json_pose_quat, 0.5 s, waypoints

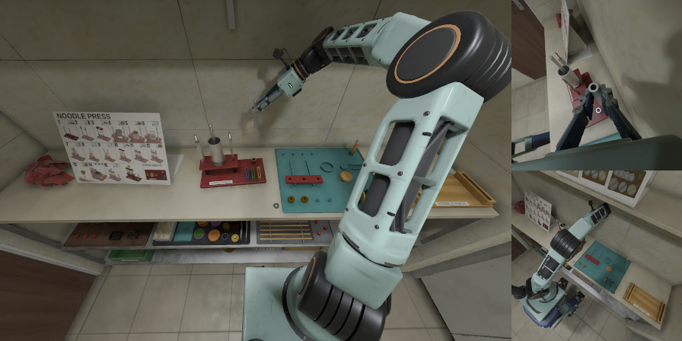R 601 141 281, 6 70 -71, 100 -9 0, 16. Base. Camera -2 137 616, 65 1 -76, 2 -100 0
{"arm": {"position": [0.601, 0.141, 0.281], "rotation": [0.256, -0.684, -0.624, -0.279], "gripper": 0.016}, "base": [0.000, 0.000, 0.000]}

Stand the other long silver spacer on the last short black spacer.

{"arm": {"position": [0.582, 0.238, 0.331], "rotation": [0.268, -0.655, -0.652, -0.271], "gripper": 0.010}}
